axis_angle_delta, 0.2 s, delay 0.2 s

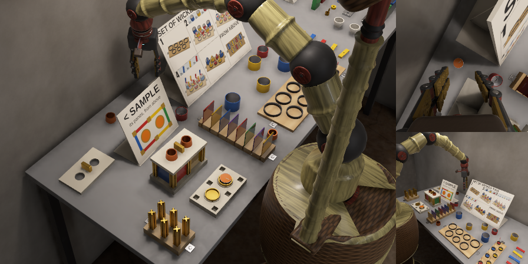R 750 22 158, 5 -10 -99, -79 -61 2, 56. Base. Camera -300 985 1398, 44 -52 -74, -75 -66 2

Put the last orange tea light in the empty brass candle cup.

position: 1.8 0.3 -7.9; rotation: -0.04 -0.09 -1.00 6.9
base: 0.0 0.0 0.0
